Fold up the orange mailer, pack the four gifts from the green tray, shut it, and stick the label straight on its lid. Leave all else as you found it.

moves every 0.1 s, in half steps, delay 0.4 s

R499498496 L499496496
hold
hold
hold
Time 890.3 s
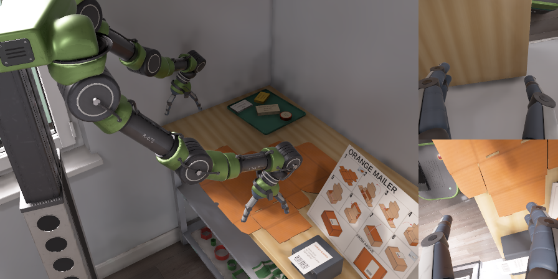C537 R530798541500600500596500528126t500425646i512574647m488574647e474712510 L454798706500600499404500472126t500575645i512426647m488426647e429704645

hold
R497498499
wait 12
R499500496502502499500t500501500i500499500m500499500 L498498494502500499500t500499500i500501500m500501500
R502502488502510495500t500509500i500491500m500491500 L501496476506494493500t500491500i500509500m500509500
R504504479503522490500t500512500i500488500m500488500 L504492455513488488500t500488500i500512500m500512500
R506506472504528488500t500511500i500489500m500489500 L505490438517484484500t500489500i500511500m500511500
R505508470505532485500t500510499i500490499m500490499 L505488431519482482500t500489500i500511500m500511500
R497508460504542488500t500511500i500489500m500489500 L509486415519478477500t500489500i500511500m500511500
R484506444503556492500t500511500i500489500m500489500 L511484394519470473500t500489500i500511500m500511500
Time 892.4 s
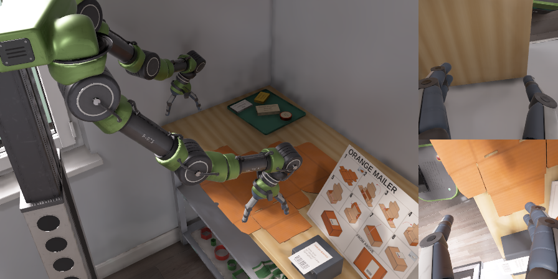C537 R531798540502600500597498523117t500432646i512566647m488566647e473713508 L455798703503600502405503469117t500568646i512434647m488434647e425710639

R467502429503568497500t500512500i500488500m500488500 L514482374516458470500t500489500i500511500m500511500
R453496420502574499500t500511498i500489497m500489497 L516482362512448465500t500489498i500511497m500511497
R442490420503578503500t500511494i500489493m500489493 L518480357506440465500t500489494i500511493m500511493
R437484424506580504500t500512488i500488487m500488487 L518480357495434467500t500488489i500512488m500512488
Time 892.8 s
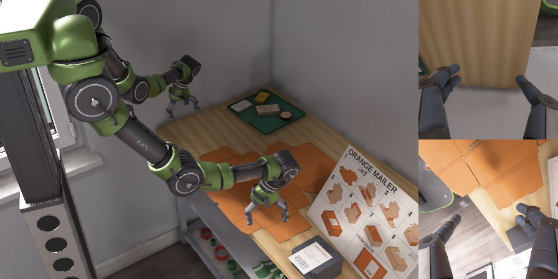C537 R531800534509600501600491499091t500445646i512553647m488553647e466719502 L457796690514598515411518458091t500555646i512447647m488447647e414723620

R433476434507580506500t500510492i500494496m500494496 L519480359484430472500t500490489i500508492m500508492
R430470444509576507500t500513497i500492499m500492499 L519482361473428476500t500491498i500506499m500506499
R425462453510574509500t500504494i500497494m500497494 L521484364465430482500t500498496i500502496m500502496
R418454457512574513500t500505498i500494497m500494497 L523484364459434489500t500496499i500503499m500503499
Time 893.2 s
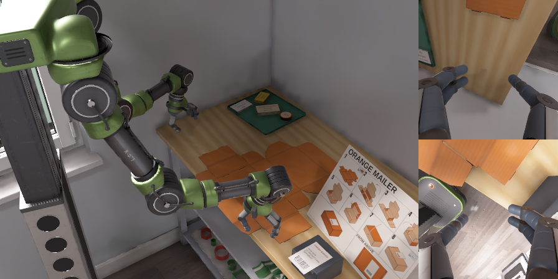C537 R523798520509600499589492456062t500459641i512538640m488538640e451726492 L460793667525593526434536434063t500541641i512461641m488461641e401729599

R410444465514574514500t500512495i500490496m500490496 L523482364454440499500t500487494i500510496m500510496
R405434473517574517500t500498499i500502500m500502500 L523480364454448508500t500499499i500500499m500500499
R422442482514558514500t500504497i500497498m500497498 L523480364456454513500t500493497i500506498m500506498
R451464492508534510500t500492497i500505496m500505496 L523482364464460517500t500507497i500496496m500496496
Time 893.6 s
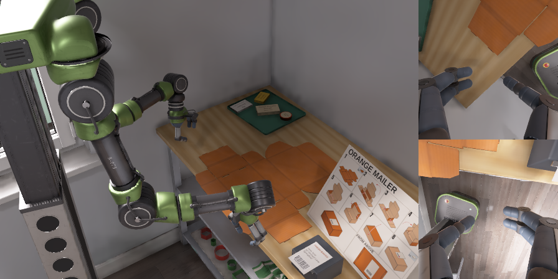C537 R510792512504600502561499421045t500469633i512531634m488531634e434730486 L464790644525594521471528409050t500534634i512467635m488467635e392730589

R480486497504514505500 L523482364470462516500t500505497
L525482363476462514500
L524484361477462513500i500498499m500498499
L522482362480462515500
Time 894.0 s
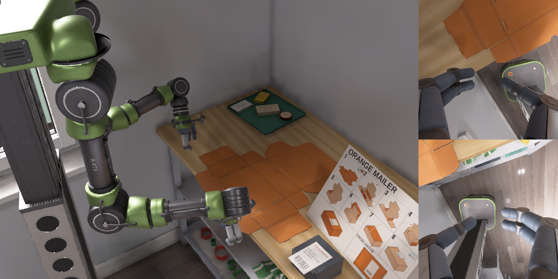C537 R497783508498600510530510405039t500473631i512528633m488528633e417730485 L467786621515599504498504400039t500527631i512472633m488472633e388730587

R497498499 L516486390484470513500
L509490432
hold
hold
